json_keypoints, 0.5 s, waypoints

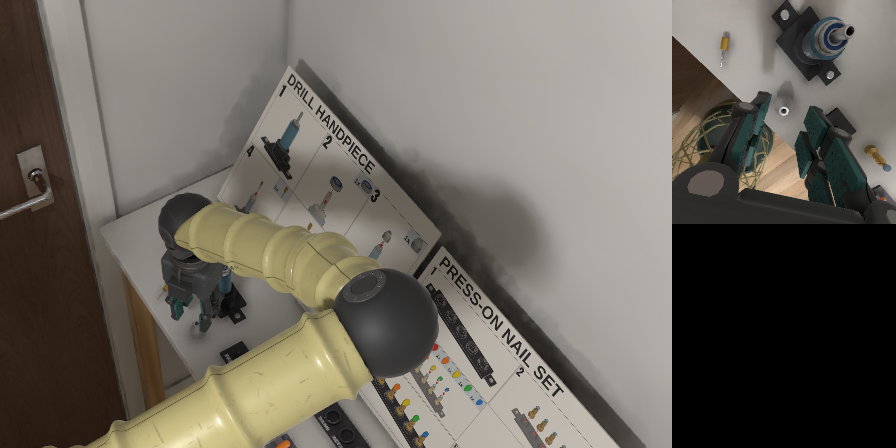R 615 -74 76, 0 0 -100, 20 -98 0, 38. Camera -33 -706 1505, 52 31 -80, 58 -81 7
{"arm": {"points": [615.1, -73.4, 196.2, 609.3, -45.0, 76.2, 620.6, -102.2, 76.2]}}

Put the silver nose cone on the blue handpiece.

{"arm": {"points": [614.9, -72.9, 140.4, 608.9, -44.3, 20.4, 620.3, -101.6, 20.4]}}
